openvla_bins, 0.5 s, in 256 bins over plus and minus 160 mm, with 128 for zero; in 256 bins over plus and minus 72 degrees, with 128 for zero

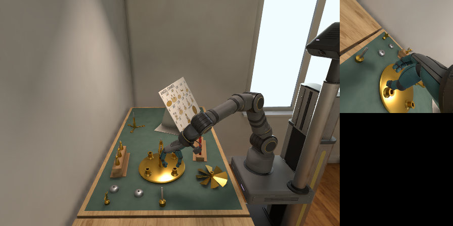R 7 205 781, 0 91 42, -99 -6 14, 34, tips 12 16 104, 20 63 105, 6 63 105. Base. Camera 1414, -1 -92 -40

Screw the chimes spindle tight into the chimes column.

105 151 75 127 103 116 108 128 128 128 128 128 128 128 128 128 128 128 128
